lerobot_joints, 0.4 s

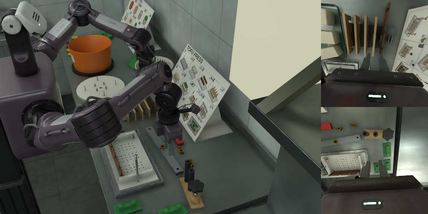R joints 147 51 -134 112 -81 31 -39, 438 -282 231, 0 1 -100, -1 -100 -1, 24. L joints 121 34 -128 93 -69 24 53, 529 215 131, 0 0 -100, 100 -2 0, 24. Torso joints 721. Base. Camera 124 -1076 1008, 28 77 -58, 94 -35 -2
{"right_j1.pos": 146.7, "right_j2.pos": 50.9, "right_j3.pos": -134.4, "right_j4.pos": 112.0, "right_j5.pos": -81.2, "right_j6.pos": 31.3, "right_j7.pos": -39.4, "right_grip.pos": 21, "left_j1.pos": 121.0, "left_j2.pos": 34.4, "left_j3.pos": -127.9, "left_j4.pos": 92.8, "left_j5.pos": -69.4, "left_j6.pos": 24.3, "left_j7.pos": 53.3, "left_grip.pos": 22, "t1.pos": 720.9, "forward.pos": 0.0, "left.pos": 0.0, "turn_left.pos": 0.0}

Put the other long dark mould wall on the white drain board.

{"right_j1.pos": 146.7, "right_j2.pos": 51.0, "right_j3.pos": -134.5, "right_j4.pos": 112.2, "right_j5.pos": -81.2, "right_j6.pos": 31.2, "right_j7.pos": -39.3, "right_grip.pos": 21, "left_j1.pos": 114.0, "left_j2.pos": 34.4, "left_j3.pos": -129.5, "left_j4.pos": 83.2, "left_j5.pos": -66.6, "left_j6.pos": 22.1, "left_j7.pos": 45.5, "left_grip.pos": 22, "t1.pos": 721.6, "forward.pos": 0.0, "left.pos": 0.0, "turn_left.pos": 0.0}
